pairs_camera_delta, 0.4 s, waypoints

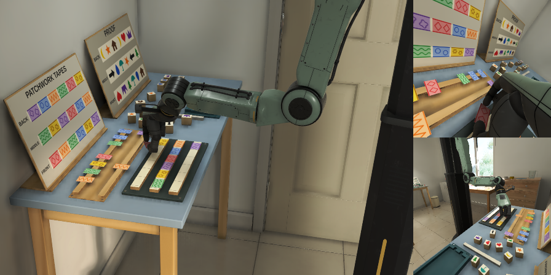R -177 27 1617, -19 89 42, -29 -46 84, 21, tips 22 28 128, 23 83 131, 8 52 84, -13 50 75. Base. Camera 1565, 3 -90 -43

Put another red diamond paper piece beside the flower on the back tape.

position x=+28 y=+2 z=+19 rotation rx=-2.9 ry=+22.2 rz=+14.2 grip=-1 thumb thumb_x=+0 thumb_y=+0 thumb_z=+0 index index_x=+0 index_y=-1 index_z=-1 middle middle_x=+0 middle_y=+0 middle_z=+1 ring ring_x=+0 ring_y=+0 ring_z=+0 | base forward=+0 left=+0 turn_left=+0.0
